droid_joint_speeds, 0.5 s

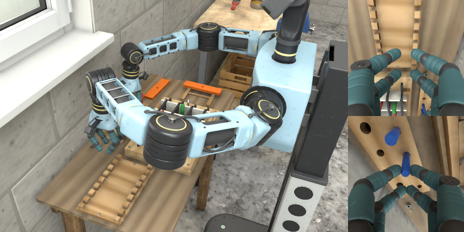R joints 86 11 -92 60 -90 79 70, 577 -23 52, 5 11 -99, -93 36 -1, 10, tips 19 -13 131, 19 13 131, -19 7 131, -19 -7 132. L joints 114 59 -112 100 -78 86 38, 483 290 139, 0 -1 -100, 100 0 0, 13, tips 19 15 131, 19 -15 131, -19 -15 131, -19 14 131. Torso joints 666. Base. Camera 38 969 836, 27 -76 -59, -93 -36 4

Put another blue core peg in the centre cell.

[0.07, 0.01, 0.04, 0.02, 0.04, 0.08, 0.01, 1.00, 0.000, 0.024, -0.013, 0.000, -0.036, -0.021, 0.000, -0.035, -0.021, 0.000, 0.036, -0.023, 0.00, 0.00, 0.00, 0.00, 0.00, 0.00, 0.00, 0.89, 0.000, 0.000, 0.000, 0.000, 0.000, 0.000, 0.000, 0.000, 0.000, 0.000, 0.000, 0.000, 0.000, 0.000, 0.000, 0.000]
